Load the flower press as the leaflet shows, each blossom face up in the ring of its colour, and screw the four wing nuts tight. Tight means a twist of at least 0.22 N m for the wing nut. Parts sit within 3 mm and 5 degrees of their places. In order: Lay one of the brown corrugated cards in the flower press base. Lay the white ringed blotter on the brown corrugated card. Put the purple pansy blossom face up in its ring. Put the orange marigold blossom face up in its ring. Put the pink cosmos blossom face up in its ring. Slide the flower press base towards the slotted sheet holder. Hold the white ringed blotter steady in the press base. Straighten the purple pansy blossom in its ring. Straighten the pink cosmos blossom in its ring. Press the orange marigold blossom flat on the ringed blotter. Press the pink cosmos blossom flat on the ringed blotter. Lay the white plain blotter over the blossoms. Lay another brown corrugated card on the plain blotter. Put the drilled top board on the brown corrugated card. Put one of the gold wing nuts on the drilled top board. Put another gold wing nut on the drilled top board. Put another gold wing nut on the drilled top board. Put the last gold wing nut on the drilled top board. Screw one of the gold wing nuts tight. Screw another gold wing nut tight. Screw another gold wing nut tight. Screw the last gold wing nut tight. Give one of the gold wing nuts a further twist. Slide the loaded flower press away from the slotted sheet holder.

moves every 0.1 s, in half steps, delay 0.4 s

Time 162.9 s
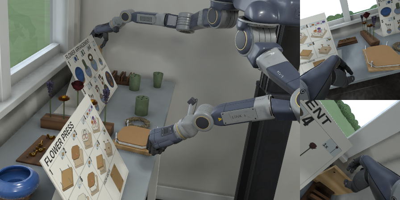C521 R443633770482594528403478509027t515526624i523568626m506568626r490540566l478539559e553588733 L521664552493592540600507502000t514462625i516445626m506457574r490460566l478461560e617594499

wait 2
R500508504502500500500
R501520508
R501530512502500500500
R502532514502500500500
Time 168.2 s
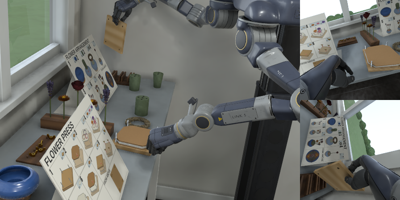C521 R470600765462590523431489429006t516535624i522556625m509556625r490543556l478542551e568580740 L521664552493592540600507502000t514462625i516445626m506457574r490460566l478461560e617594499

R537492437517466506500
R535496436517466506500
R532500432519466506500t502530486i499487494m496485492
R530504430519468506500e522516495
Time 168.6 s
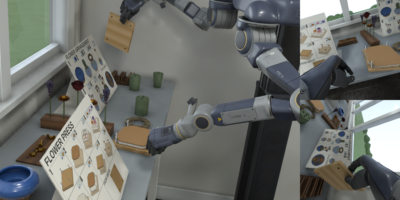C521 R478596755451585521452494413006t516535624i522556625m509556625r490543556l478542551e576583740 L521664552493592540600507502000t514462625i516445626m506457574r490460566l478461560e617594498

R528506430519468506500e520512496
R528508428521468506500i498487495m499487494e513514494
R528510426521468504500e511512495
R526514427521468504500i497488495m501488494e509512495
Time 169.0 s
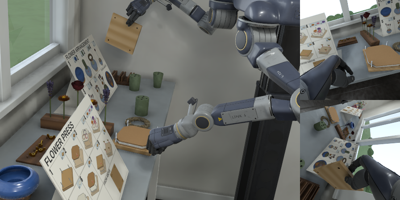C521 R485596741442579518476505403006t516535624i523556625m508556625r490543556l478542551e582588739 L521664552493592540600507502000t514462625i516445626m506457574r490460566l478461560e617594498

R524516425521468504500e506514495
R524518425521470504500e502512496
R524520425521468504500t501529487i497486495m499486493e502508498
R521522423521468506500e498506498
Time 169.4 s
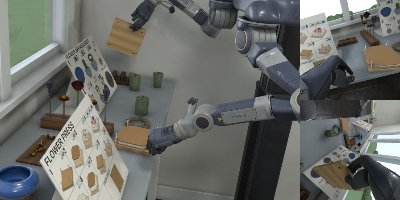C521 R490598725435574516499519402006t516535624i525556625m504556625r490543556l478542551e586591738 L521664552493592540600507502000t514462625i516445626m506457574r490460566l478461560e617594499

R521526423521468506500e492508497
R521528423521468504500m497485492e486508498
R521530421521468504500e482506498
R519532421519468504500e478504499
